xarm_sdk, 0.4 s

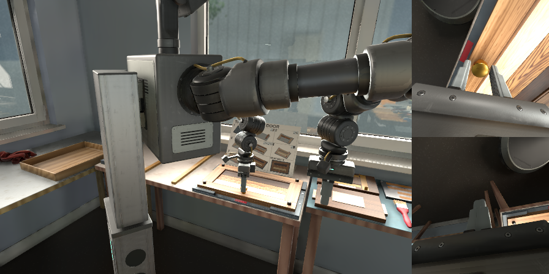R 381 -345 211, 0 0 -100, -59 81 0, 0. L 382 37 64, 1 -1 -100, 64 77 0, 37. Base. Camera -206 -734 593, 44 85 -30, 89 -46 0
right.set_servo_cartesian([380.8, -344.6, 211.4, 179.8, 0.1, -143.7])
right.set_gripper_position(0)
left.set_servo_cartesian([381.6, 37.3, 64.1, 180.0, 0.7, 139.9])
left.set_gripper_position(288)
base.move(0.0, 0.0, 0.0)

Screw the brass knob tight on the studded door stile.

right.set_servo_cartesian([380.7, -344.5, 211.4, 179.9, 0.1, -143.7])
right.set_gripper_position(1)
left.set_servo_cartesian([381.7, 37.3, 63.9, 180.0, 0.7, 140.0])
left.set_gripper_position(174)
base.move(0.1, 0.0, 0.0)
